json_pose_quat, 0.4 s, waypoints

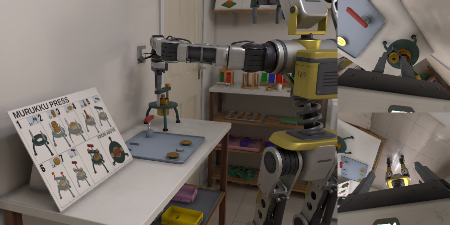R 401 -43 504, 0 0 -100, 0 -100 0, 110. L 497 454 203, 0 0 -100, 100 -8 0, 36. Base. Camera -1138 888 486, 93 -28 -23, -29 -96 0
{"right": {"position": [0.401, -0.043, 0.504], "rotation": [0.000, -1.000, 0.000, 0.000], "gripper": 0.110}, "left": {"position": [0.497, 0.454, 0.203], "rotation": [0.001, 0.736, 0.677, 0.000], "gripper": 0.036}, "base": [0.000, 0.000, 0.000]}

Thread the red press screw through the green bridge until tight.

{"right": {"position": [0.400, -0.044, 0.504]}, "left": {"position": [0.471, 0.472, 0.233], "rotation": [0.002, 0.634, 0.773, 0.001]}}
